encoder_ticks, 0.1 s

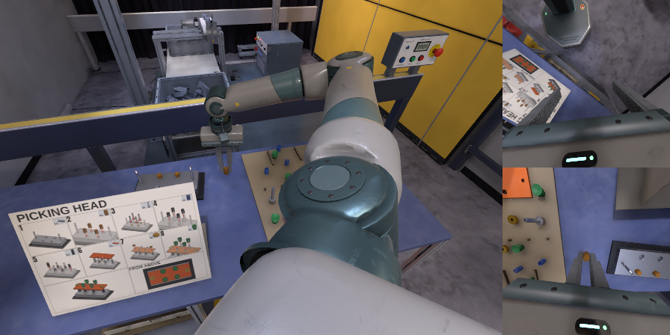R joints 67 85 -83 110 -97 76 -95, 443 -552 136, -1 0 -100, 86 51 -1, 17. L joints 85 35 -63 120 -81 113 -95, 499 155 366, 0 0 -100, 0 100 0, 128. Torso joints 812. Base. Head -62 45. Camera 93 -75 720, 33 -63 -70, -89 -46 0
2815,3017,1099,3302,941,2911,966,17,3018,2445,1330,3408,1124,3333,972,128,812,0,0,2048,1338,2555

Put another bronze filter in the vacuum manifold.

2859,2918,1084,3259,930,2942,958,0,3019,2445,1330,3408,1125,3333,973,128,811,0,0,2048,1339,2556
